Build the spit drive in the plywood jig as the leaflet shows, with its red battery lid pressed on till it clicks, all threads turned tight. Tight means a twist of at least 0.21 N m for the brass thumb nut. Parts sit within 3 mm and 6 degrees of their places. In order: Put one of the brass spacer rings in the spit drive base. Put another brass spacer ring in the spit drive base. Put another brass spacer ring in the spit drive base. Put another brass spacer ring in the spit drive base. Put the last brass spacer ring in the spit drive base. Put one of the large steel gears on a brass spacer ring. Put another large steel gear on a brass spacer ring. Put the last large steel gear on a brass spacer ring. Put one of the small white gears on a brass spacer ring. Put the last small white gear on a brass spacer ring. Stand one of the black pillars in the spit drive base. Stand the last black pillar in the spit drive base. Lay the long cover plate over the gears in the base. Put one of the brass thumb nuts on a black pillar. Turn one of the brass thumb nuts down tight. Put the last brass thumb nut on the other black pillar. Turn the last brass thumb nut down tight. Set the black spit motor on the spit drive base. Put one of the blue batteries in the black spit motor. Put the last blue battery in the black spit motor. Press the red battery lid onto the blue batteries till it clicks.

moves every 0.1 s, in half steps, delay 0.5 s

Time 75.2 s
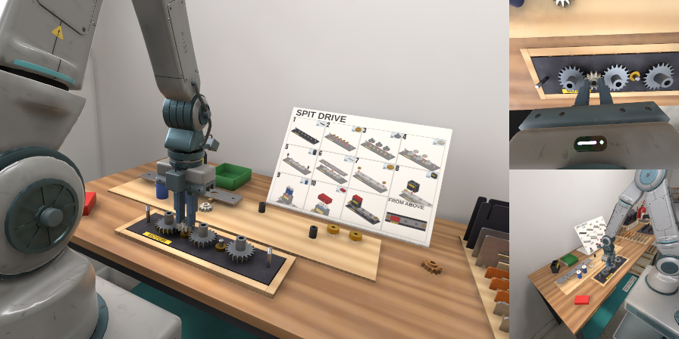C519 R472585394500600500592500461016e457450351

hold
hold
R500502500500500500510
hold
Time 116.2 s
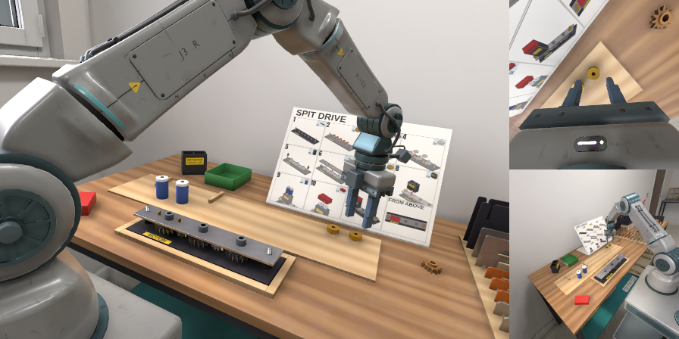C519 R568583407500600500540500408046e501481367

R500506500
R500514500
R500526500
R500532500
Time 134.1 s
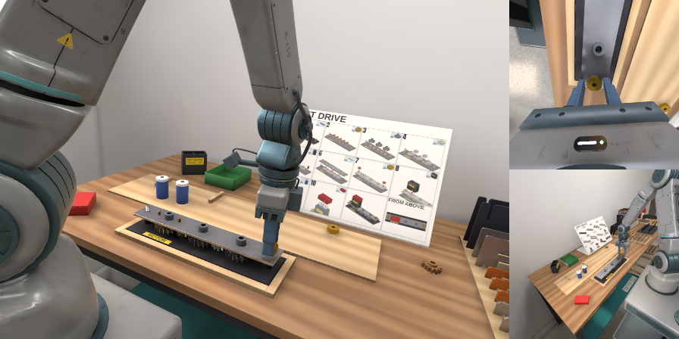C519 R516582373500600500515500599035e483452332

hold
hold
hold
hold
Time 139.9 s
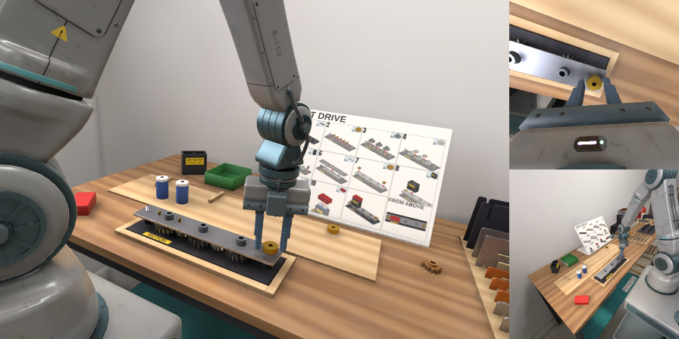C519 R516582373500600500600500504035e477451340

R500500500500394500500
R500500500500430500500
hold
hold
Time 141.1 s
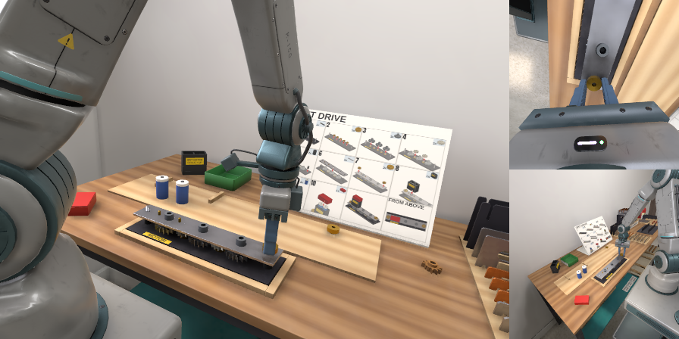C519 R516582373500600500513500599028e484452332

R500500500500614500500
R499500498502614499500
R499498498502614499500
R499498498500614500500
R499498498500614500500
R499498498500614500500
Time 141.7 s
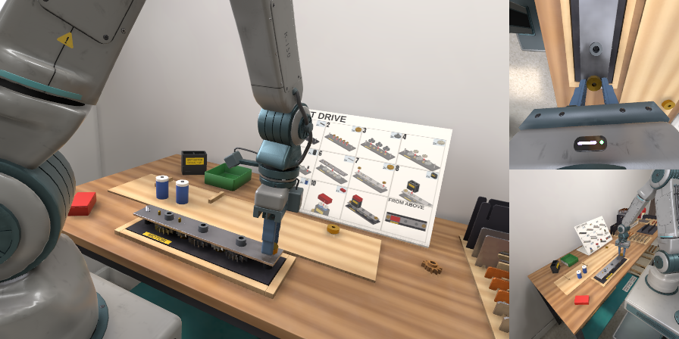C519 R516582373500600500540500592028e483452334

R499498498500614500500
R499498498501614502500
R499498498501612502500
R499498498500612500500
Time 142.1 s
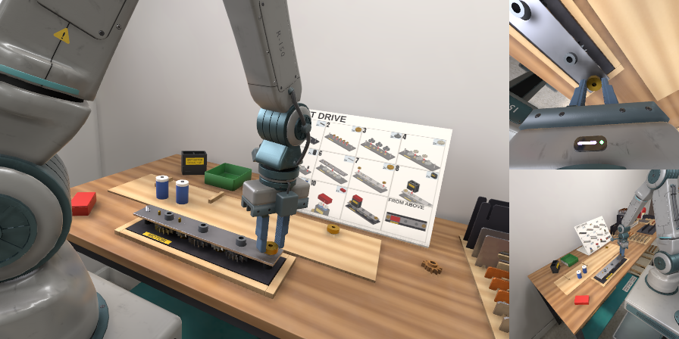C519 R516582374500600500593500536028e479451338

R499498498500614500500
R499498498500614500500
R499498498502614499500
R499498498502614499500
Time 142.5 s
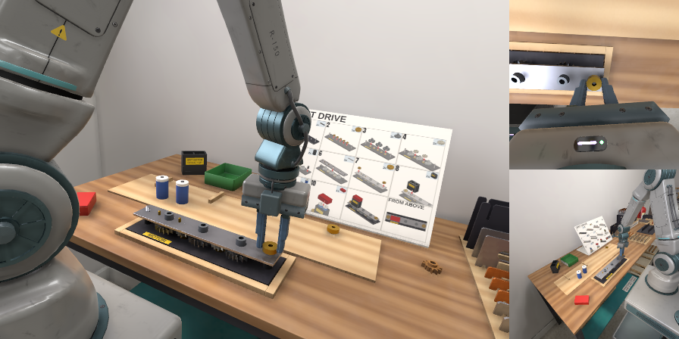C519 R516582373500600500591500459027e476451342

R499498498502614499500
R499498498501614502500
R499498498503614501500
R499498498502614499500
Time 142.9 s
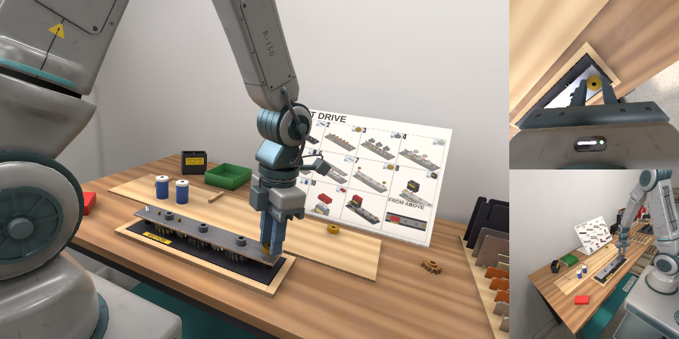C519 R516582373500600500536500407027e472451346

R499498498500614500500
R498498496500614500500
R498498496500614500500
R498498496500606500510
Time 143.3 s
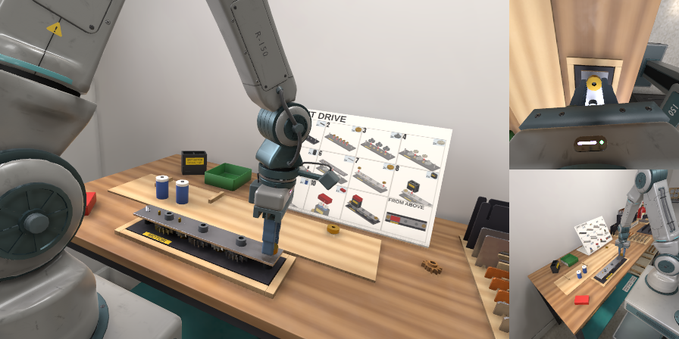C519 R516582374500600500460500408027e469452350

R498498496500570500508
hold
R502500499
R502500499500492500500
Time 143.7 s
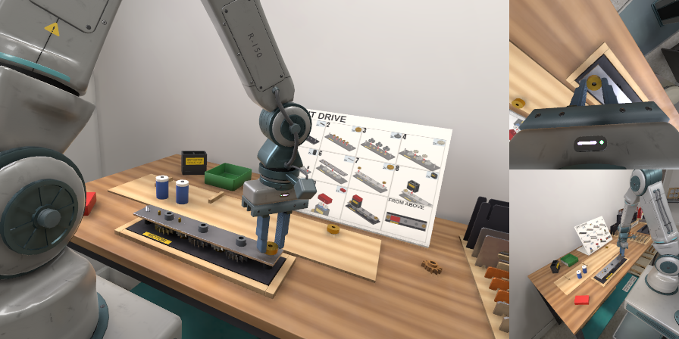C519 R516582374500600500407500464027e465453356

R500500500500456500500
R500500500500416500500
R501500502497392499500
R500500500497386499500
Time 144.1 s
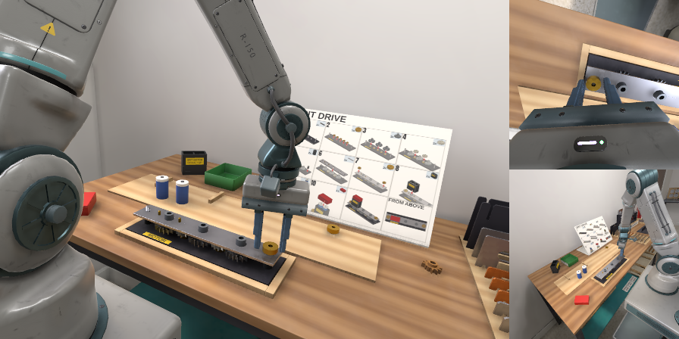C519 R515582373500600500401500514035e462455359

R498500501500386500500
R500498500501386502500
R502498499500386500500
R501500502498386501500
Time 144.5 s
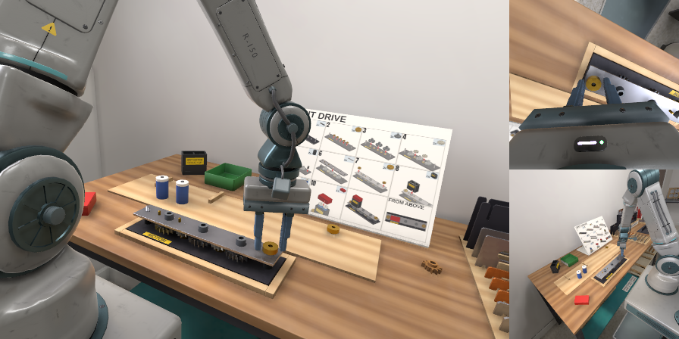C519 R515582373500600500401500486035e463454357

R498500501498386501500
R500500500500388500500
R500500500500388500500
R500500500500386500500
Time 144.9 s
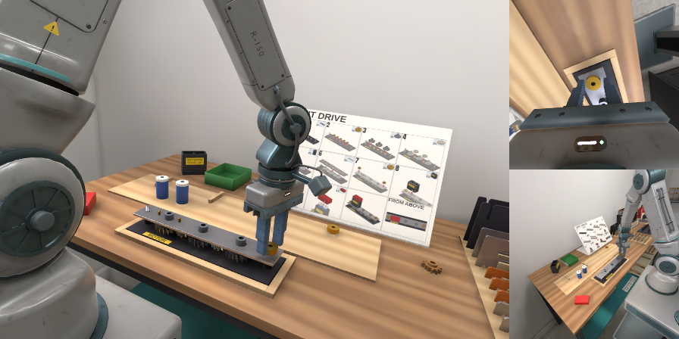C519 R515582373500600500440500420035e468452351

R500500500498386501500
R500500500500386500500
R500500500500386500500
R500500500500386500500
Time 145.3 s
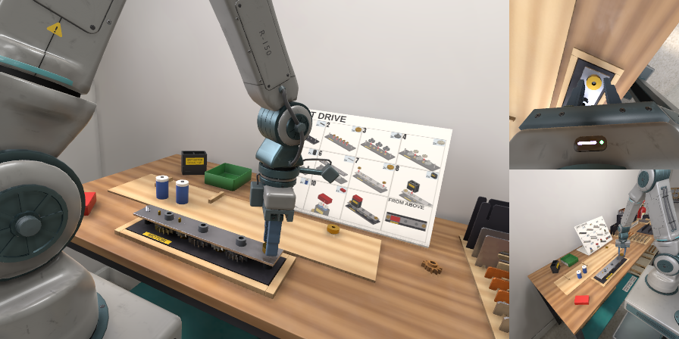C519 R516582373500600500514500401035e471451347

R500500500499388498500
R500500500499388498500
R500500500500386500500
R500500500498386501500
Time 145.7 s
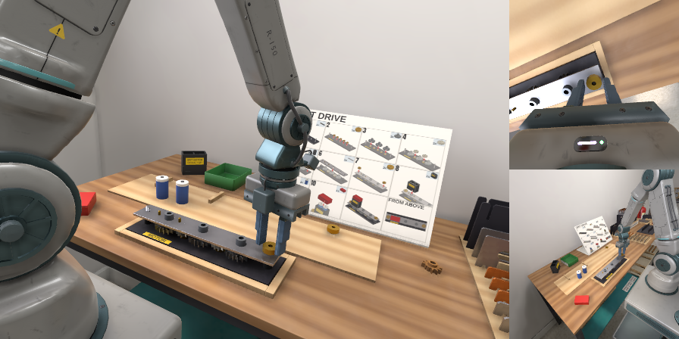C519 R516582373500600500580500440035e475451343

R500500500498386501500
R498500501500386500500
R500500500500386500500
R500500500500394500500
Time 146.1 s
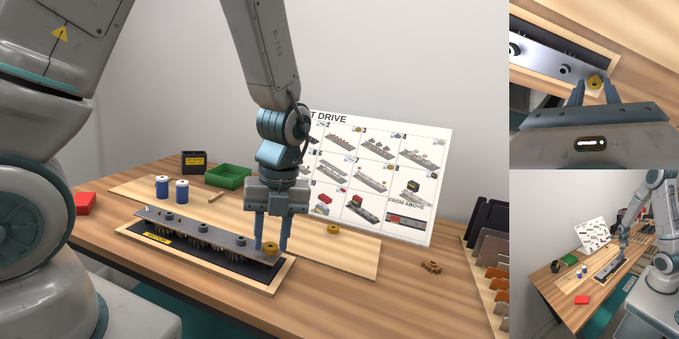C519 R516582373501600500599499514035e478451339

R500500500500430500500
hold
hold
R500500500500500500484
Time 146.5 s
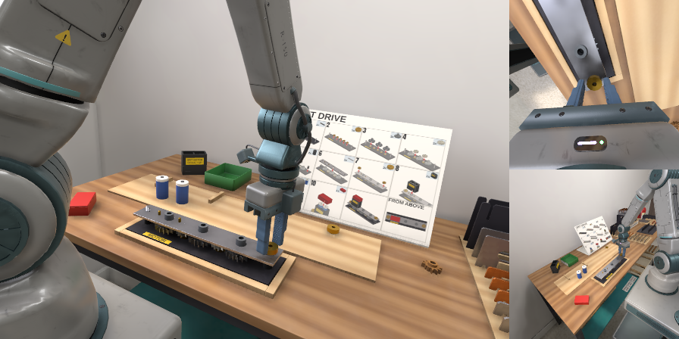C519 R516582373500600500560500580035e482451335

hold
hold
R500500500
hold
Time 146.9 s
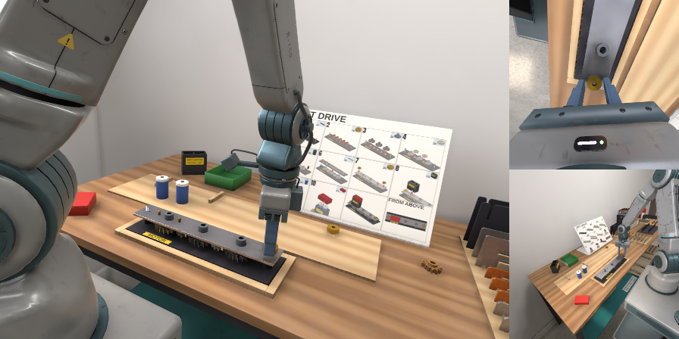C519 R516582373500600500514500599035e484452332

hold
R500500500500544500500
R500500500500588500500
R500500500500614500500
R500500500500614500500
R499500498500614500500
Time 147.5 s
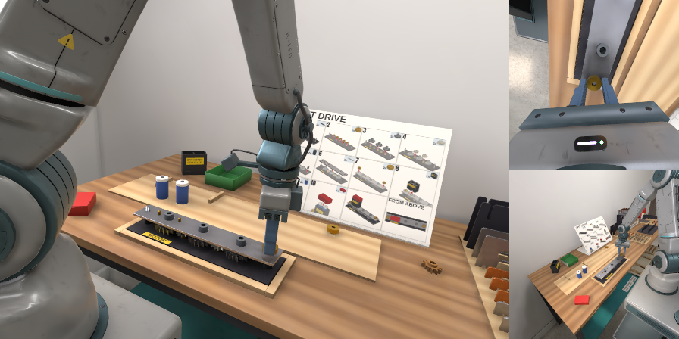C519 R516582373500600500514500599028e484452332

R499500498500614500500
R499500498500614500500
R499498498500614500500
R499498498500614500500
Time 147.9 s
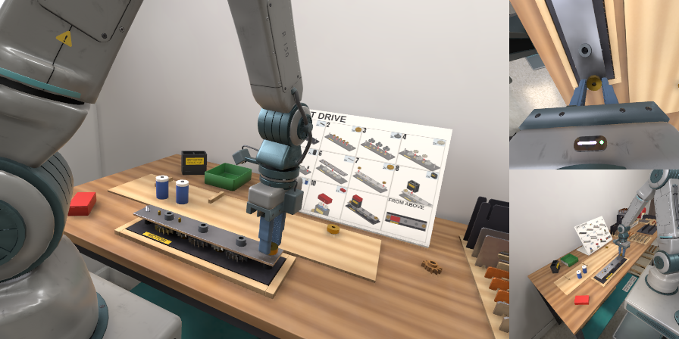C519 R516582373500600500557500582028e482452334

R499498498500614500500
R499498498500612500500
R498498496500614500500
R498498496500614500500
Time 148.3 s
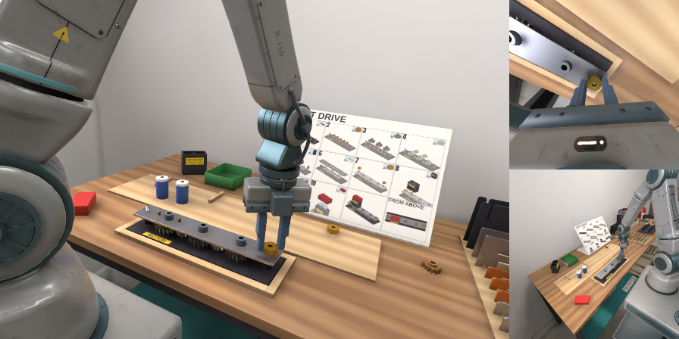C519 R516582374500600500600500507028e478451339

R498498496500614500500
R497498499501614502500
R497498499501614502500
R497498499500614500500
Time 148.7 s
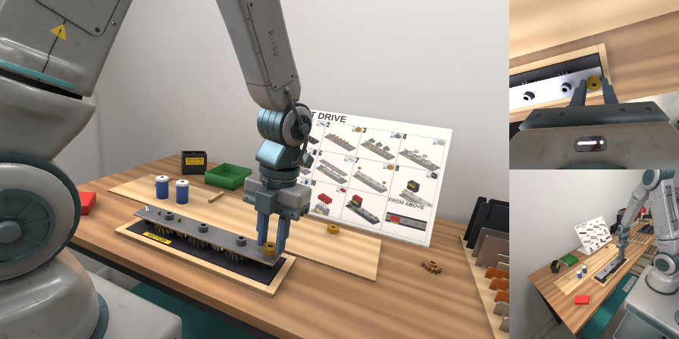C519 R516582374500600500576500435028e475451343

R497498499500614500500
R497498499500614500500
R497498499503614501500
R499498498502612499500
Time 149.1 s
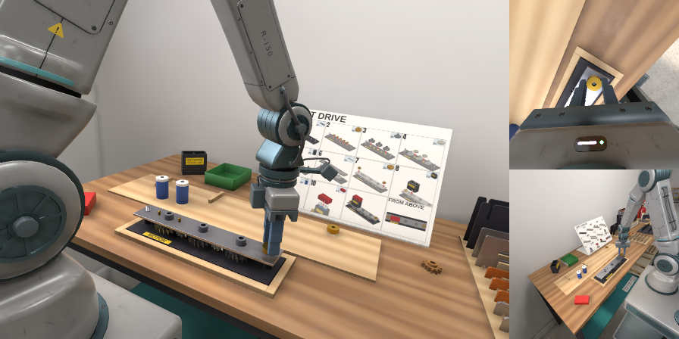C519 R516582373500600500507500400028e472452347

R499498498500612500500
R499498498500614500500
R499498498500608500510
R499498498500570500507
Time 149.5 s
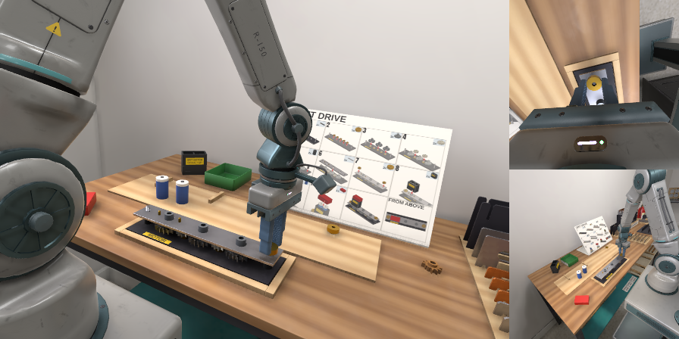C519 R516582373500600500435500424028e468452352

R499498498500530500500
hold
hold
hold
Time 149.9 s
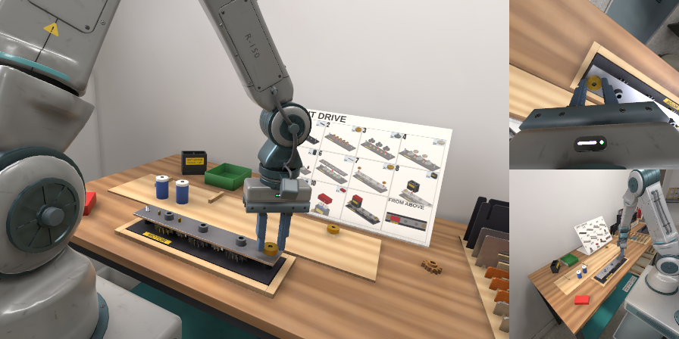C519 R516582373500600500400500492028e464454357

R500500500500492500500
R500500500500456500500
R500500500500414500500
R500500500500390500500
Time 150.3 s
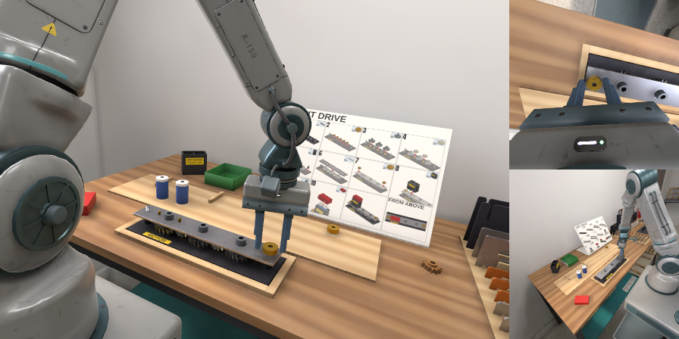C519 R516582373500600500401500515035e462455359

R500500500500386500500
R501500502500386500500
R501498502500386500500
R500500500497386499500
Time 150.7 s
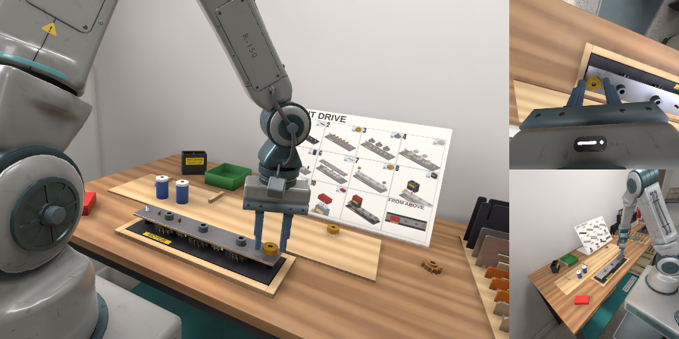C519 R515582373500600500400500496035e463454358

R500500500499388498500
R500500500500388500500
R500498500498386501500
R500500500498386501500
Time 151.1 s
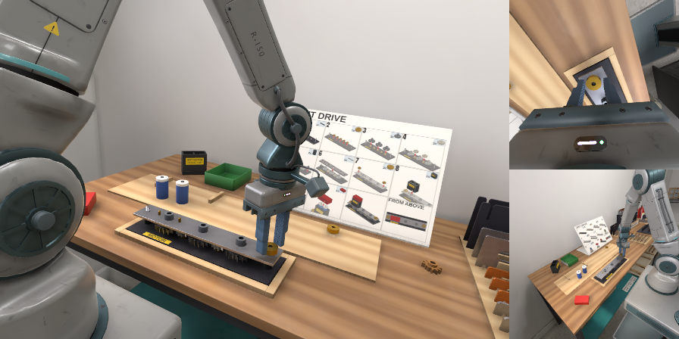C519 R516582373500600500432500426035e467453353

R498500501498386501500
R500500500500388500500
R500500500500386500500
R500500500500386500500
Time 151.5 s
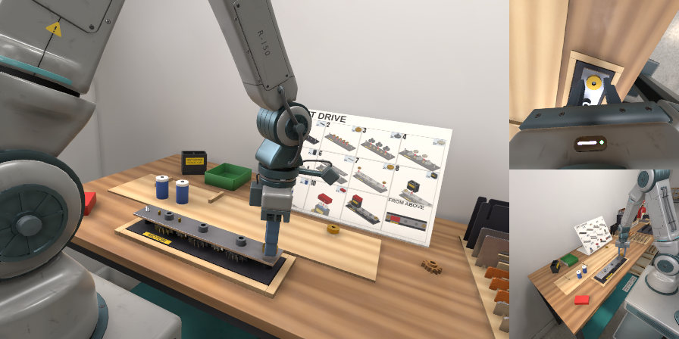C519 R516582373500600500504500400035e470452348

R500500500498386501500
R500500500500388500500
R500500500500388500500
R500500500500386500500
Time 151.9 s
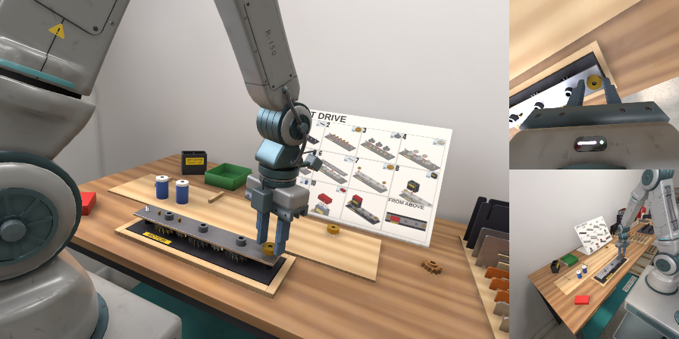C519 R516582373500600500573500432035e474451344

R500500500499386498500
R500500500499386498500
R500500500498386501500e511502486
R500500500498386501500
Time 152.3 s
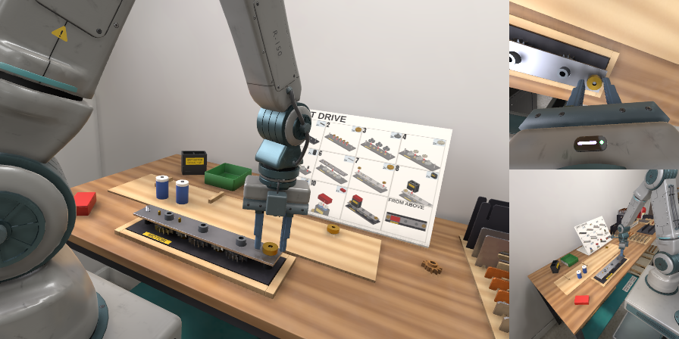C519 R516582373500600500600500504035e477451340

R498500501500394500500
R499500498500430500500
R500500500
hold
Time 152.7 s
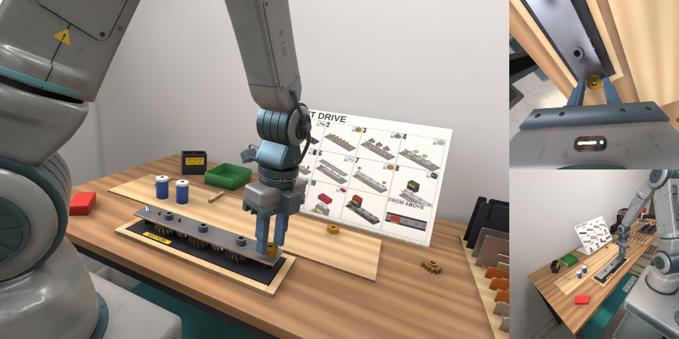C519 R516582373501600500568499574035e481451335

R498500501500500500484
hold
R500500500
hold
